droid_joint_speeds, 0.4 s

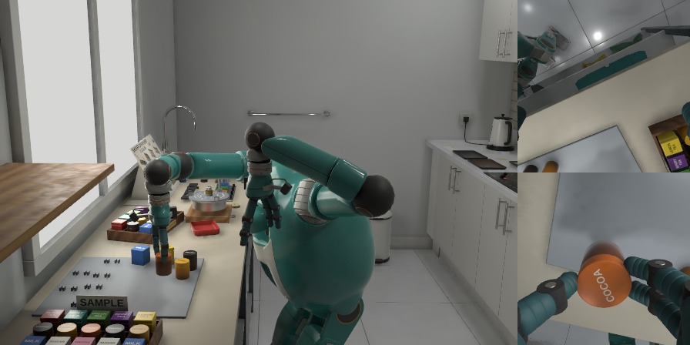R joints 116 14 -67 63 -86 99 -14, 474 130 151, -2 1 -100, -2 -100 -1, 36, tips 0 -28 145, 12 24 146, -12 26 147. L joints 127 117 -72 130 -53 109 88, 267 360 272, -1 0 -100, 76 65 0, 126, tips 0 75 145, 12 -74 147, -12 -74 147. Torso joints 442. Base. Camera 697 1594 722, -32 -92 -23, -95 33 0

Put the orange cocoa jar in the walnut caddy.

[-0.28, 0.82, 0.08, 0.99, 0.09, 0.04, 0.58, 0.83, 0.000, 0.000, 0.000, 0.000, 0.000, 0.000, 0.000, 0.000, 0.000, 0.00, 0.00, 0.00, 0.00, 0.00, 0.00, 0.00, 0.00, 0.000, 0.000, 0.000, 0.000, 0.000, 0.000, 0.000, 0.000, 0.000, 0.000, 0.000, 0.000, 0.000]
